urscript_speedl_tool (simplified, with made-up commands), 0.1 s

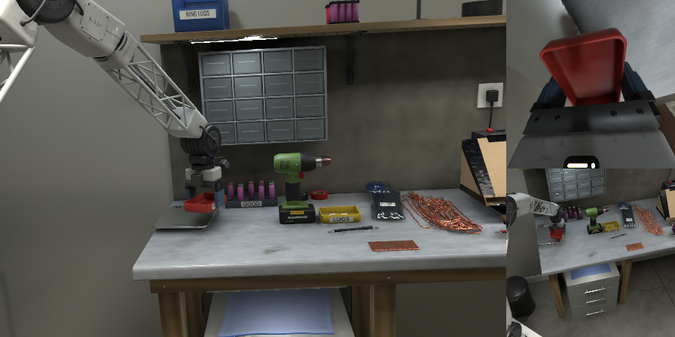R -166 420 1432, 0 100 0, 90 0 -43, 85. Camera 504, -1 22 97, 100 5 0

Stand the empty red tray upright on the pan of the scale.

speedl(in_tool([0.062, -0.212, 0.017, -0.06, 0.01, -0.59]), a=5)
rq_move(36)
